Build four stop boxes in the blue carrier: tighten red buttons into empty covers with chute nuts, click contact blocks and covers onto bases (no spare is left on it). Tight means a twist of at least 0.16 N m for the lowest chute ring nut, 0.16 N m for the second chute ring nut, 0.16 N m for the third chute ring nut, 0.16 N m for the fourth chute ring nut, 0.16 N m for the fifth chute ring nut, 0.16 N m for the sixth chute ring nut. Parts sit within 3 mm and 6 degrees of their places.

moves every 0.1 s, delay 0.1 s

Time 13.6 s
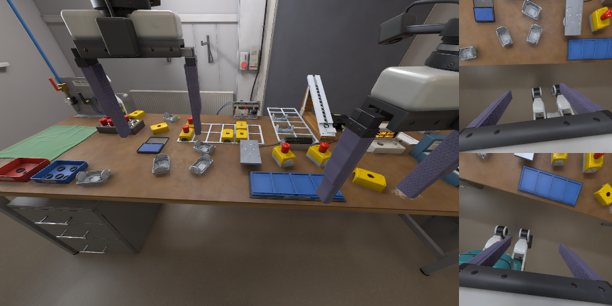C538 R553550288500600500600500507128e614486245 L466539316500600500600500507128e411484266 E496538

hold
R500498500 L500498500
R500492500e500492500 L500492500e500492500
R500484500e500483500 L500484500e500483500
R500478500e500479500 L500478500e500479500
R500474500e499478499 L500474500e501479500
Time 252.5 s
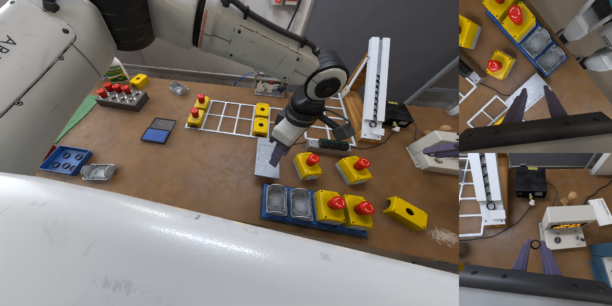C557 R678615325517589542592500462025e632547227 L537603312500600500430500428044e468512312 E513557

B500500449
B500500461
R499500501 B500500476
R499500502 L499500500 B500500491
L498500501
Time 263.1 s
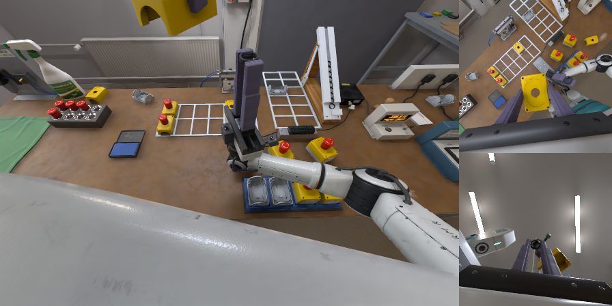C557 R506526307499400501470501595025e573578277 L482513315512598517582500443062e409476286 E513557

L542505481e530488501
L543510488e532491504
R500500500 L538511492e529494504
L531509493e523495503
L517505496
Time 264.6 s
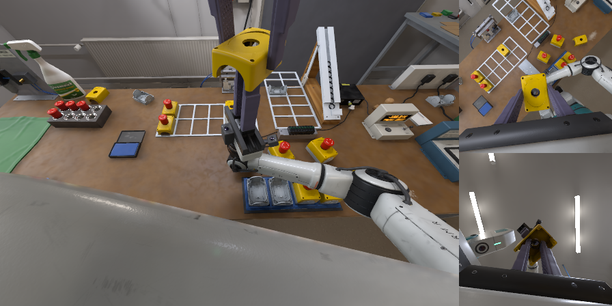C557 R506526307500400501470501595025e573578276 L506528307512598516581499442062e424475291 E513557

Le499499498
L500500500
hold
hold
L500489499
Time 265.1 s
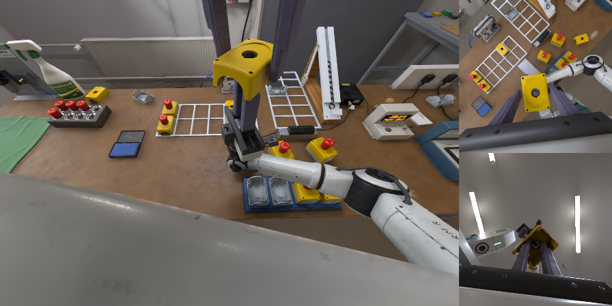C557 R506526307500400501470501595025e573578276 L506530308512598515581499442076e424475290 E513557

L499478499
L499474498
L499474499
L498475501e504493492
L495477505500499501500e503493492
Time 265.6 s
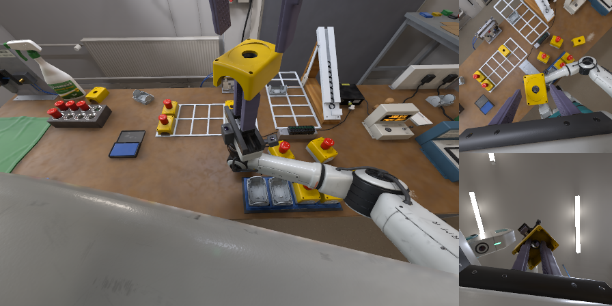C557 R506526307500400501470501595025e573578276 L505518307512598515581499442076e425472287 E513557

L488483515501495501500
L482492526502492502466
L475503537503490503500
L470512543503488503500
L467518543504487503500e486509505
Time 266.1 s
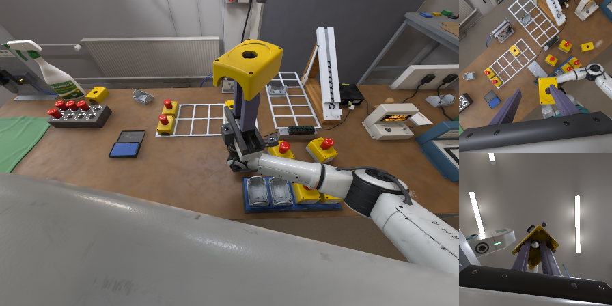C557 R506526307500400501470501595025e573578276 L495513320506598519588504453076e422473289 E513557

L466521541504488503500e484509504
L465523538504489503500e483510505
L465526537504489503500e483511506
L464527535505489503500e482513505
L463527533505489502500e482513504
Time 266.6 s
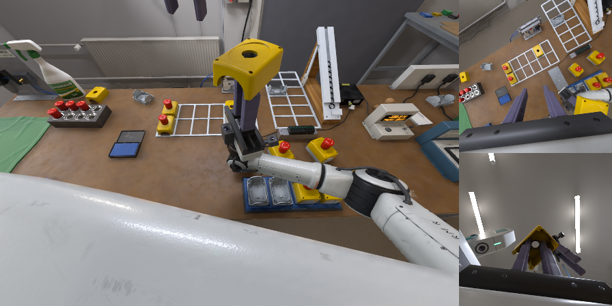C557 R506526307499400501470501595025e573578276 L476526342496596526596511475042e413480291 E513557

L462527532504490502500e482513503
L461526531504490502500
L460526530505490502500
L459526528505490502500
L457525526505490502500e482514499
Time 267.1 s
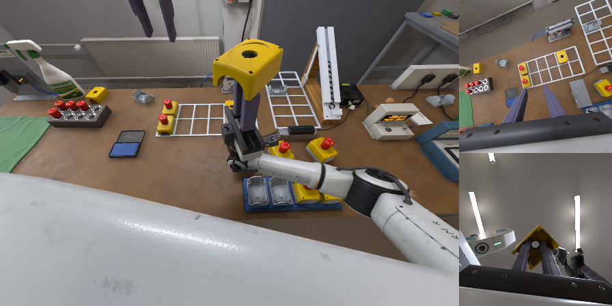C557 R506526307499400501470501595025e573578276 L454541360487594532599516495042e402488293 E513557

L456524525505490502500e482513497
L456524524506490501500e480520500
L455524523506490501500e479525501
L453524521506491501500
L453523520506491501500e480524497
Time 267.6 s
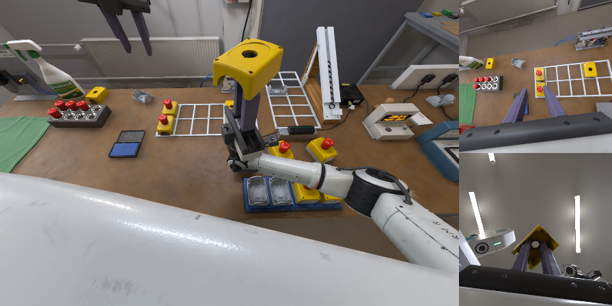C557 R506526307499400501470501595025e573578276 L429555373478590538597517516042e391499292 E513557

L452523518506491501500e481524496
L451523516506491501500e482522494
L451522514506491501500e483524494
L450522513506491501500
L449522511507491501500
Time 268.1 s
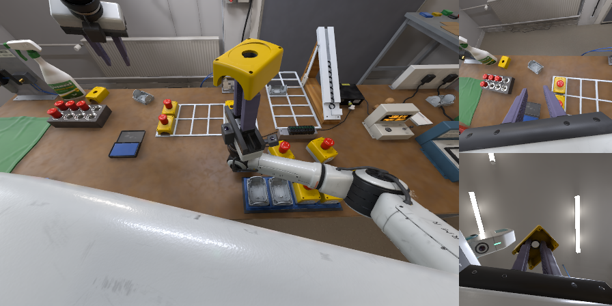C557 R506526307499400501470501595025e573578276 L401568382469585542592516535042e382512289 E513557

L449522509507491501500
L450522507507491501500
L450523506507492501500
L450525504507492500500
L451526502506493500500
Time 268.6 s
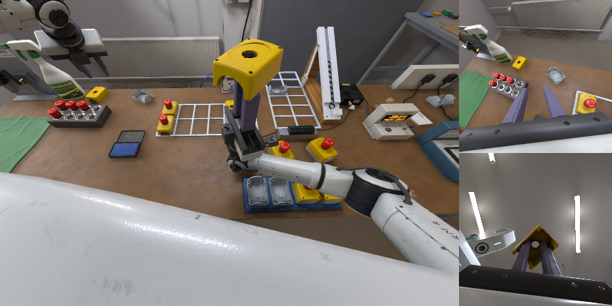C557 R506526307499400501470501595025e573578276 L373581386461579547585512551042e375522283 E513557

L452528500506493500500
L453530498507493500500
L455531497507493500500
L457532496507493500500
L459533496506494500500
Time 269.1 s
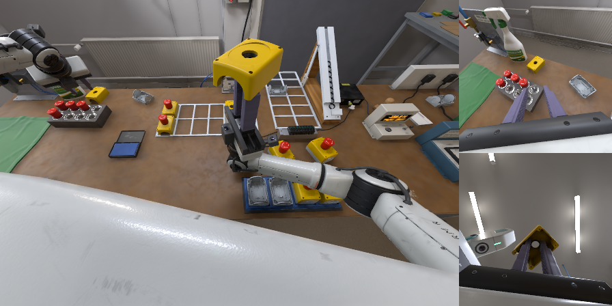C557 R506526307499400501470501595025e573578276 L346598385454573550577504564042e371529279 E513557

L462532498505495500500
L472527504503497500500
L483520509502499500500
L493510507
L499503503
